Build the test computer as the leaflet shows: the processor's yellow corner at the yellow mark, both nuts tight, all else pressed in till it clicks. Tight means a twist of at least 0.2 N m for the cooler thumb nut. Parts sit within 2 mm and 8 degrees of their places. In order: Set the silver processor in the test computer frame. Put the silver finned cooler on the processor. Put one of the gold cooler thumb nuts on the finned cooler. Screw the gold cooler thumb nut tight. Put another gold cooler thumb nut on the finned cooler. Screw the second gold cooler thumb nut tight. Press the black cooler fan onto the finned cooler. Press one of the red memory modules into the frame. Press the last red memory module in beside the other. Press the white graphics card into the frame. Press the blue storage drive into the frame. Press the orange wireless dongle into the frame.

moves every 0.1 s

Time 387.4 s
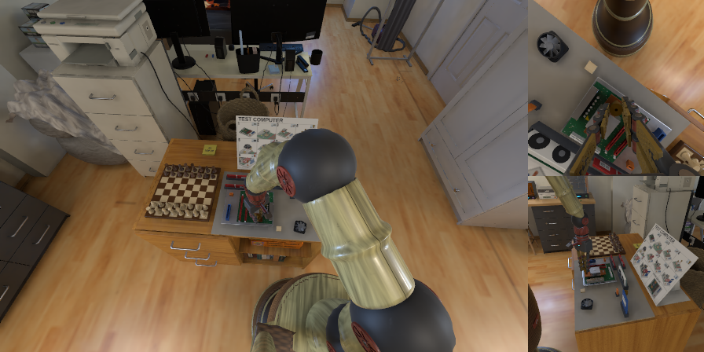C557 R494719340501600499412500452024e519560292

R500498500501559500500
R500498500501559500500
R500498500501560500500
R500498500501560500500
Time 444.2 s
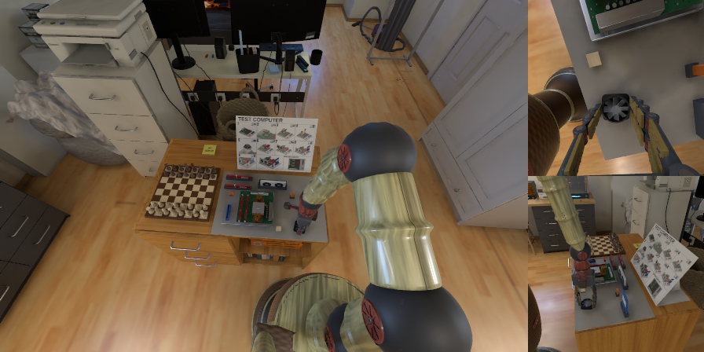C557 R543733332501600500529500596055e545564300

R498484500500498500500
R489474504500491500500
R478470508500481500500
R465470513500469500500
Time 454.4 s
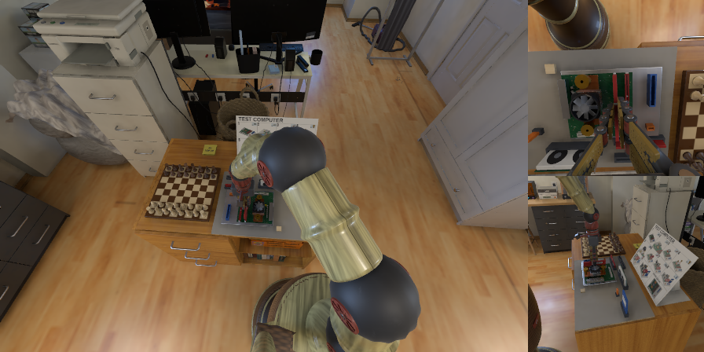C557 R480720355500600499400500507006e512566300

hold
hold
hold
hold
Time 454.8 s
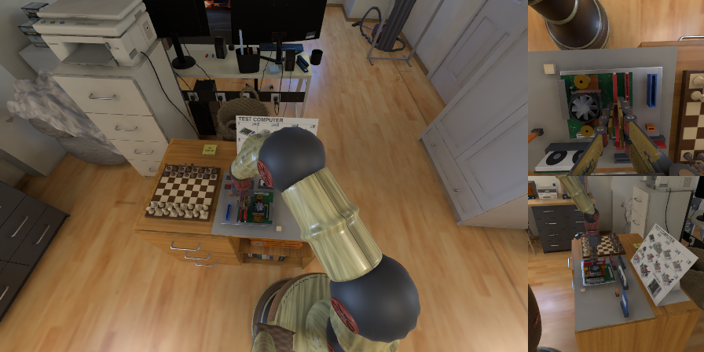C557 R480720355500600500400500507006e512566300

R501500499
R501501499
R501502499
R501502499
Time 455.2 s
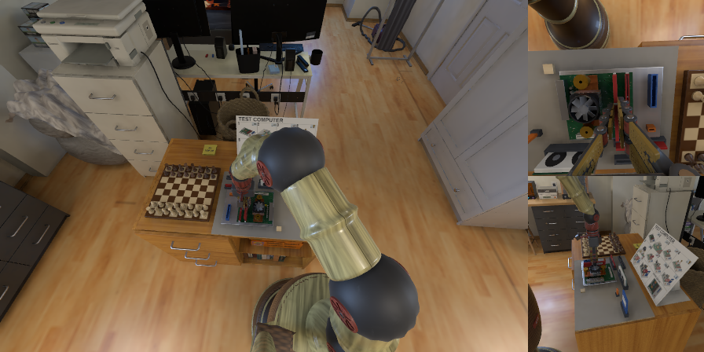C557 R480721355500600500400500507006e512567300

R501503499
R501503499
R500504499
R501505498
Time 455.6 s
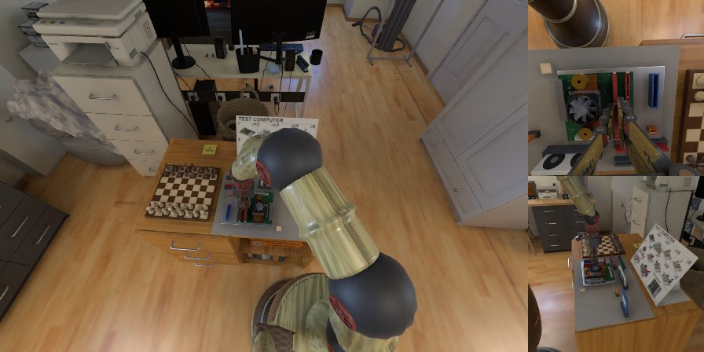C557 R480722355500600500400500507006e511568301

R501505498
R501506498
R501507498
R501509498
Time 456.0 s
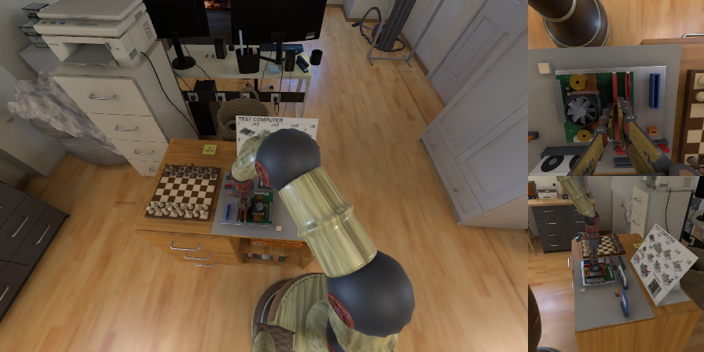C557 R480724356500600500400500507006e511569302

R501511498
R501511498
R501509498500500500500
hold
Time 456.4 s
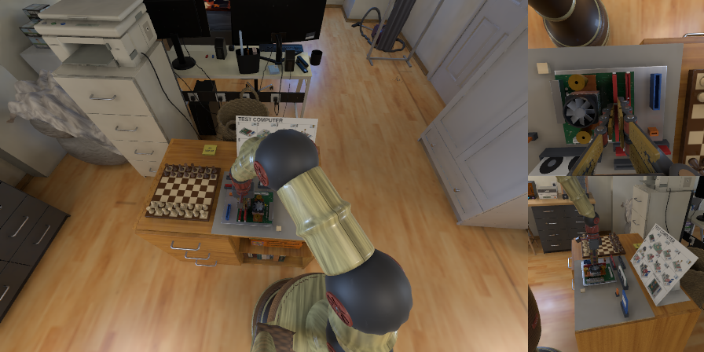C557 R479725356500600500400500507006e510570304

hold
R501505498
R501501498
R501499498
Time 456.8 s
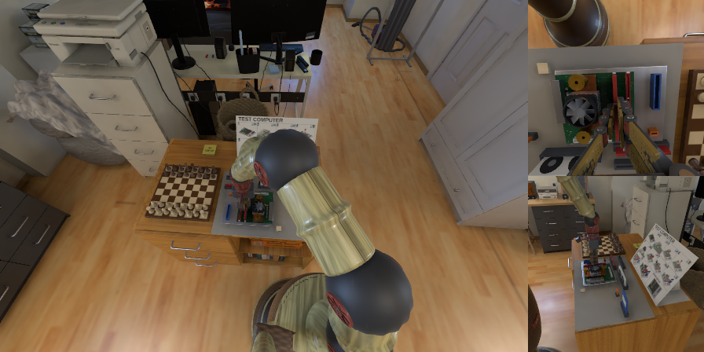C557 R480724355500600500400500507006e510570303

R501497498
hold
hold
R501497498500500500510
hold
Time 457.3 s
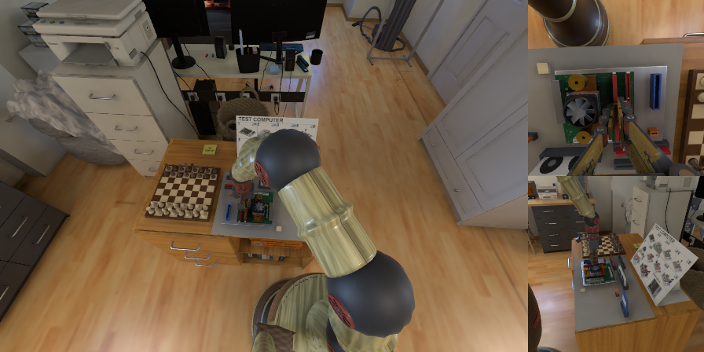C557 R480724355500600500400500507006e511569301

hold
hold
hold
hold
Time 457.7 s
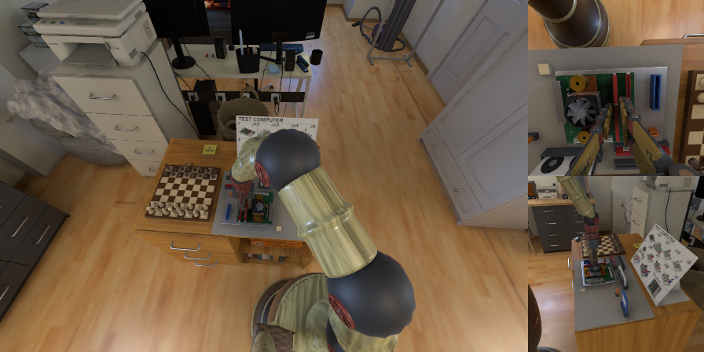C557 R480724355500600500400500507016e511569302

R500495499
R500487499
R500481501500502500500
R499479505500505500500
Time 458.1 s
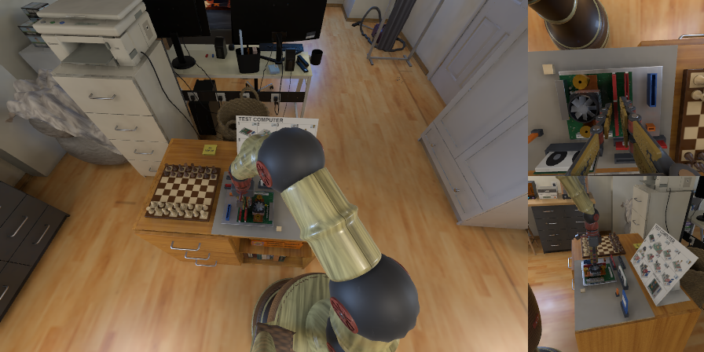C557 R480719355500600500400500509016e512567300

R496484513500512500500
R491490522500523500500
R489496528500534500500
R487499530500544500500
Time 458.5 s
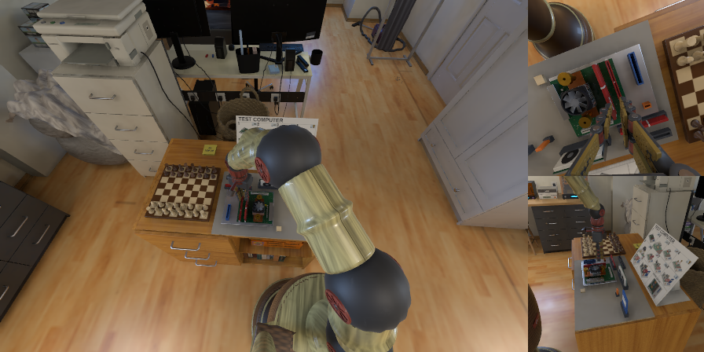C557 R476716365500600500410501544016e511568302

R488501530500551500500
R488502530501554500500
R489503530501553500500
R488504529501551500500
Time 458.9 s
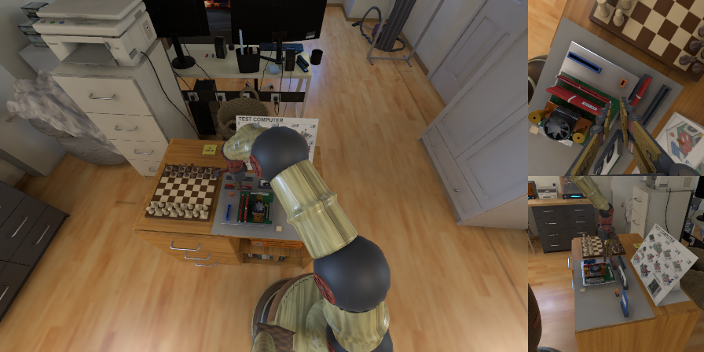C557 R471718377501600499464501593016e508575309

R489507528501544500500
R490510525501534501500
R493512518501522501500
R497511509501511501500
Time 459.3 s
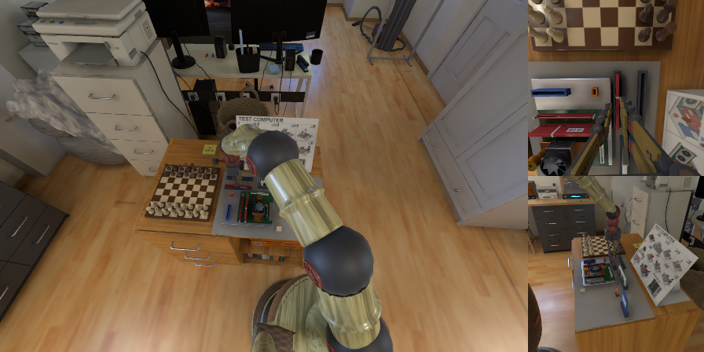C557 R467723386500600499506501600016e506584315

R499507502501504500500
hold
R500499499
hold
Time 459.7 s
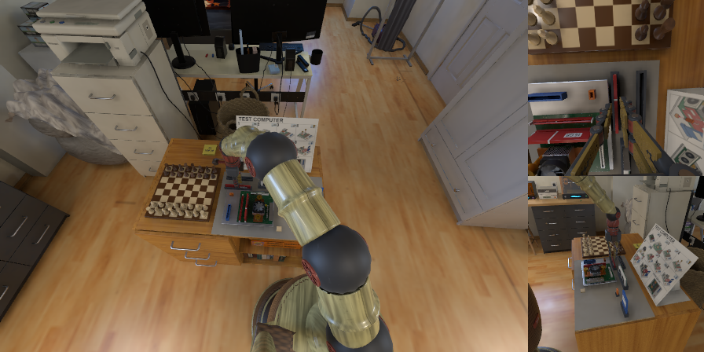C557 R467725387501600499508500600016e505586317

hold
R501501499
R501504499
R501509499
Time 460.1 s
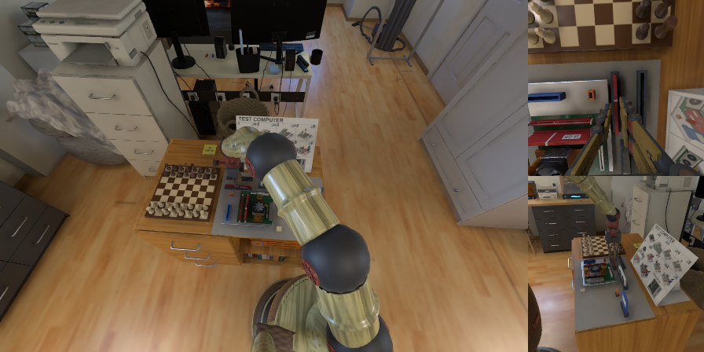C557 R467726387501600500508500600016e505587317

R501512499
R501510498
R501505498501500500484
hold
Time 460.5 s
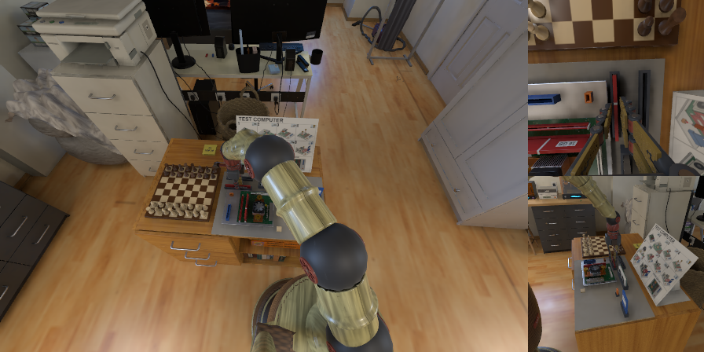C557 R467730387501600500508500600016e504589318

hold
hold
hold
hold
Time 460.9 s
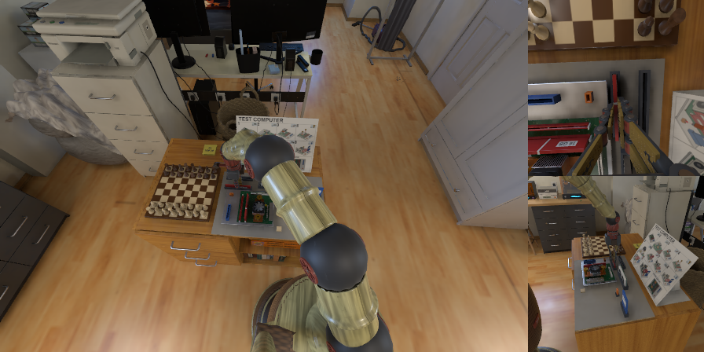C557 R467730387501600500508500600007e504589318

hold
hold
R501497499
R501491499
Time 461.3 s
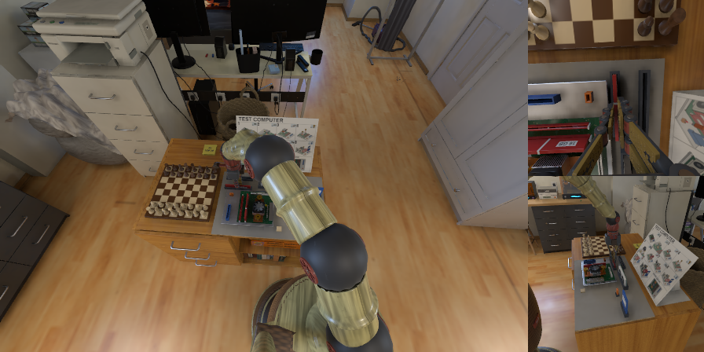C557 R467730387501600500508500600006e504589318

R501483499
R501474496500497500500
R502470492500493500500
R503472484499483500500
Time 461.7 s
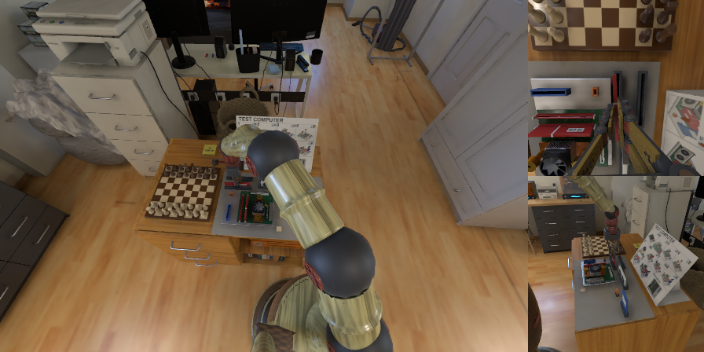C557 R468720385500600501501499600006e506583315

R505479476499472500500
R506486471499460500500
R507491469500452500500
R507494467499448500500
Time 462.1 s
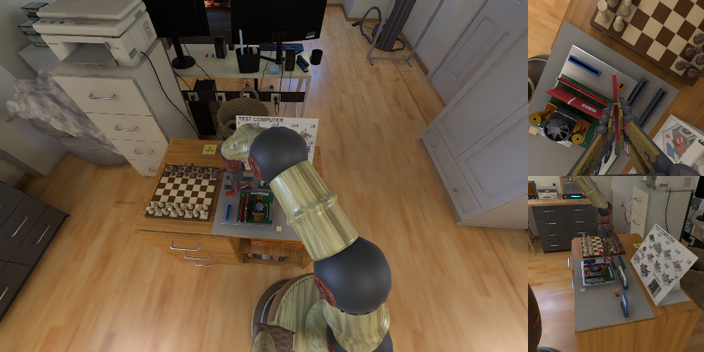C557 R470716374500600501446500584006e508574308

R507495467499447500500
R507497467499448499500
R507499468500451500500
R507503470500460500500
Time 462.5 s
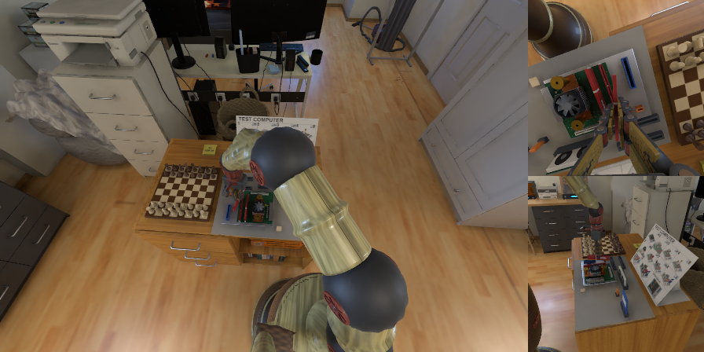C557 R472716361500600500404500528006e509568302

R506506474500471500500
R504509483499483499500
R502508492
R500505498500498500500
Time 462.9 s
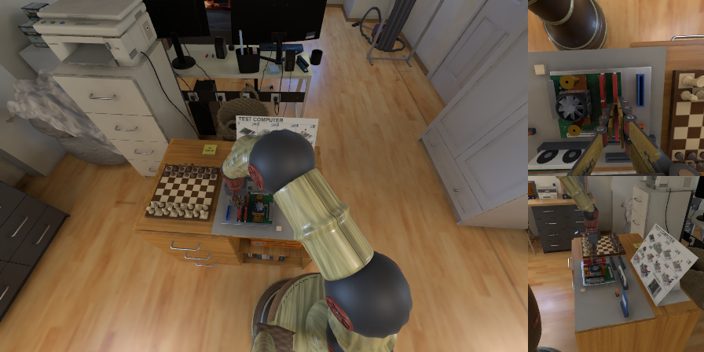C557 R473720355501600500400501507006e508568300

hold
hold
hold
hold
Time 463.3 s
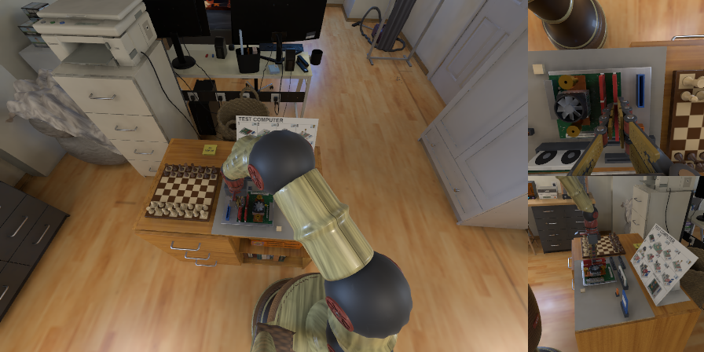C557 R473720355501600500400501507006e508568300

R501499499
R501501499
R501502499
R501502499
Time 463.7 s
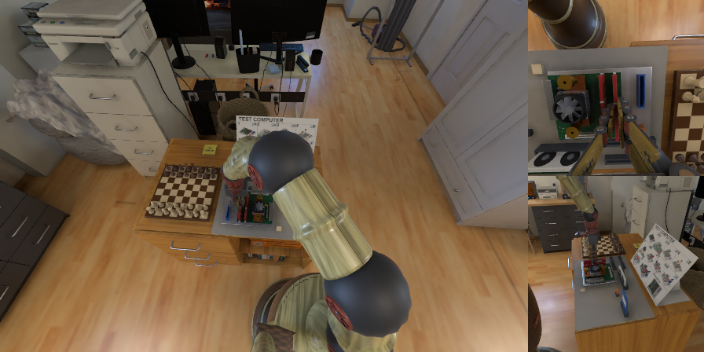C557 R473721355501600500400501507006e508568300

R501502499
R501503498
R501504498
R501505498499500500500
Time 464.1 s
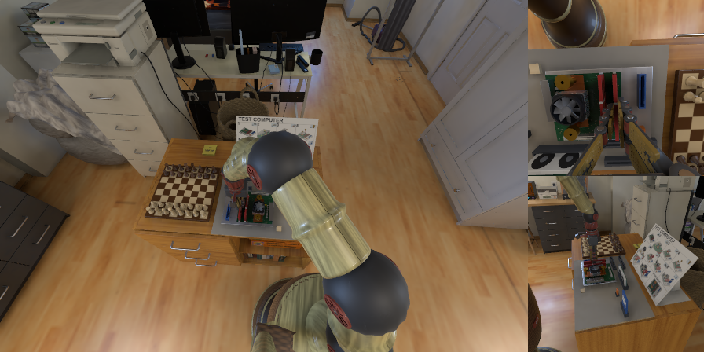C557 R473722355501600500400500507006e508569301

R501506498
R501507498
R501507498
R501509498
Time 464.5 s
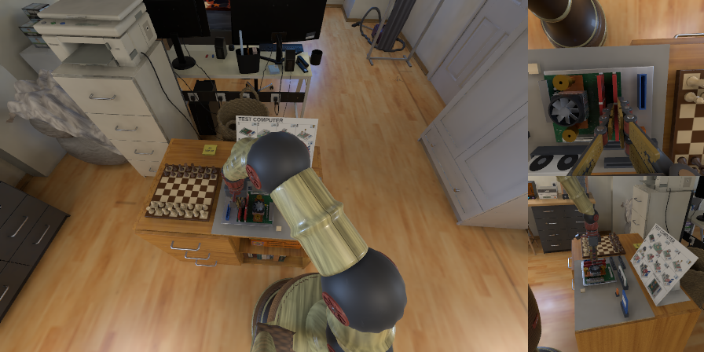C557 R472723356501600500400501507006e507571302

R502511498
R502513498
hold
hold
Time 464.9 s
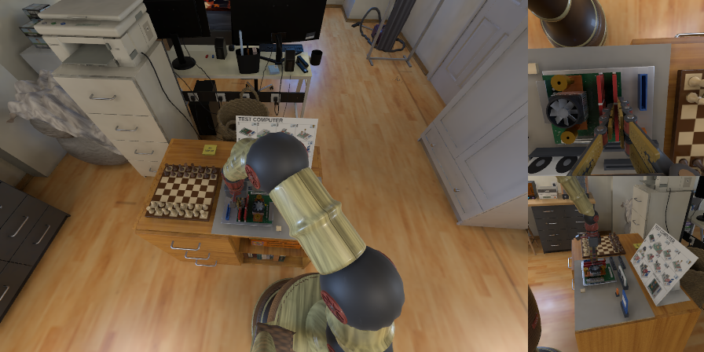C557 R472725357501600500400501507006e506572304

hold
R501505498
R501501498
R501499498
R501497498
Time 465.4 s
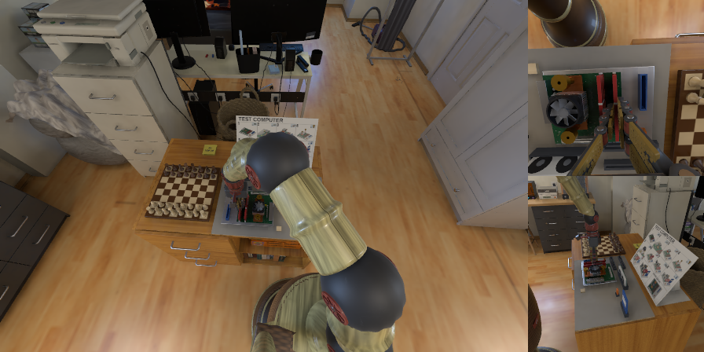C557 R473724356501600500400501507006e507571302

hold
hold
R501496498
R501497498500500500510
hold
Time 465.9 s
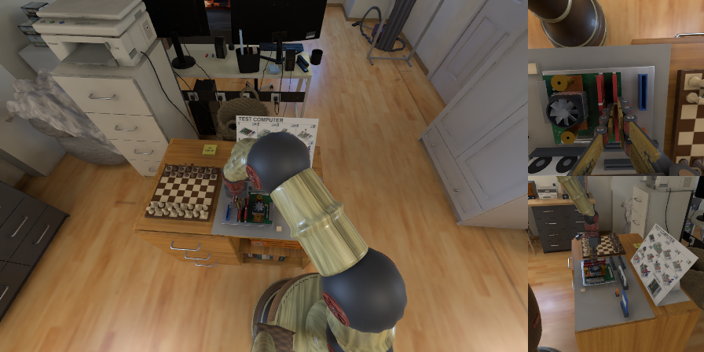C557 R473724355501600500400501507006e507571301

hold
hold
hold
hold
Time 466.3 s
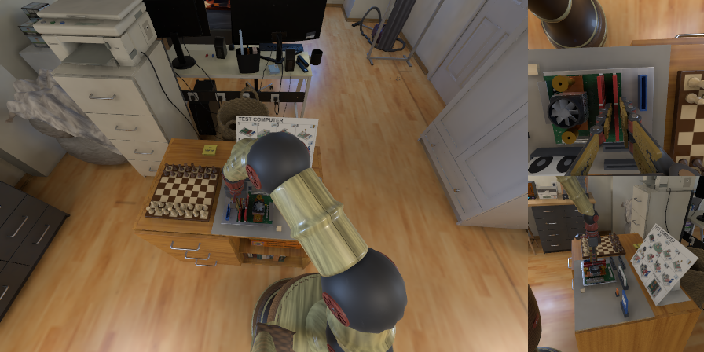C557 R473724355501600500400501507016e507571302

R501497499
R501491499
R502483499
R504476502500503500500
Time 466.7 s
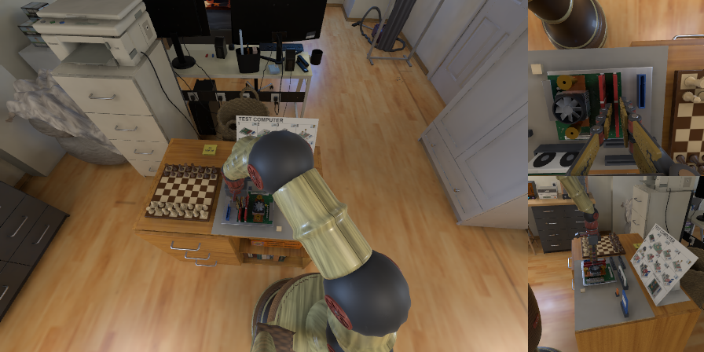C557 R473720355501600500400501507016e508569300

R509473506500509500514
R519476516500519500500
R530481525500530500500
R538488533500541500500
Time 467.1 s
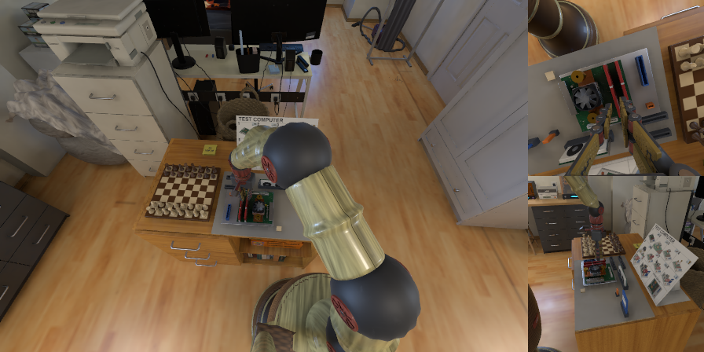C557 R482712363500600500408500538017e514564300

R542491536500548500500
R545495537500552500500
R545497537501552499500
R542500535501551499500
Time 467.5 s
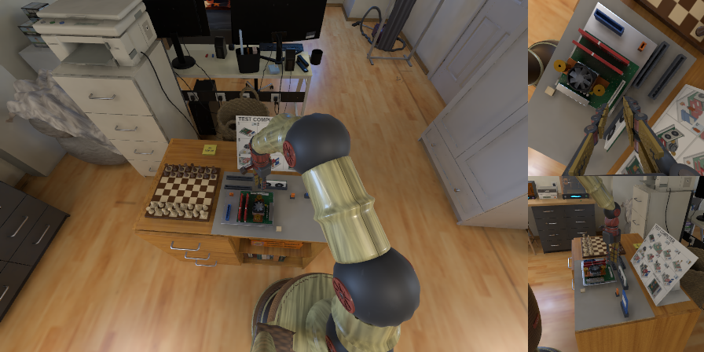C557 R500710378500600499456501590030e523566307

R537502531501547499500
R530505524501538499500
R523507519501528499500
R514508510501516500500
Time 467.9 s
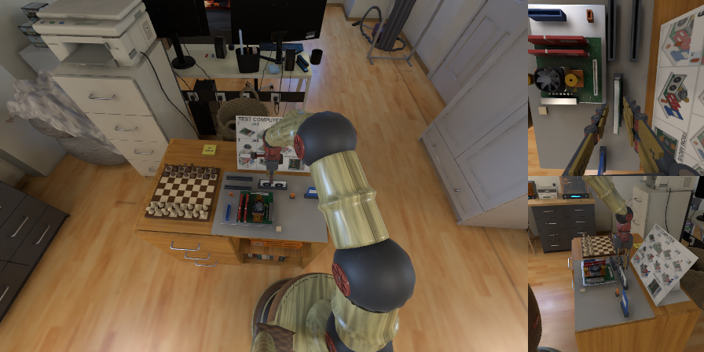C557 R511713388500600499505501600030e529570313

R507508504501507500500
hold
R500501499
hold
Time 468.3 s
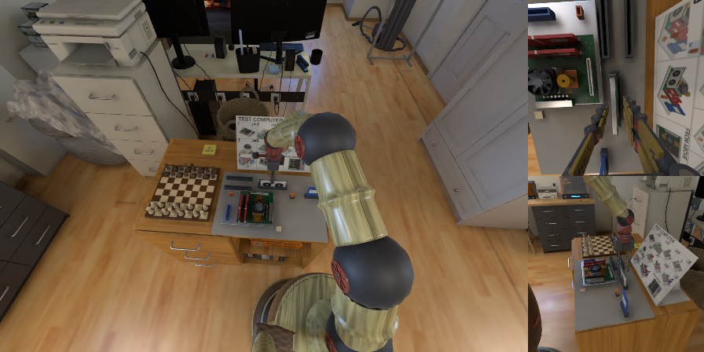C557 R512715388500600500508500600030e530572315

R500499499500500500500
R501499499
R501501499
R501504499
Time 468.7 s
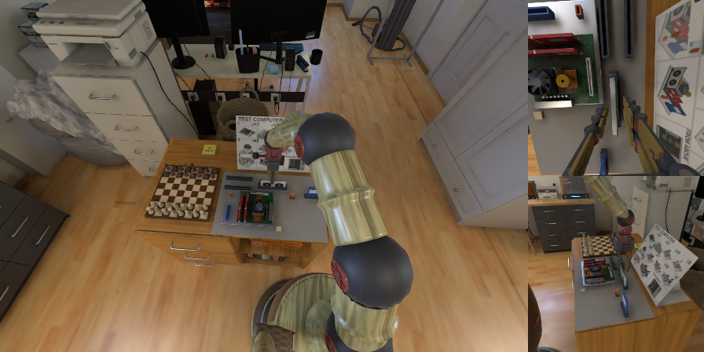C557 R512716388500600500508500600030e529572315

R500507499
R500509499
R500510499
R501510499
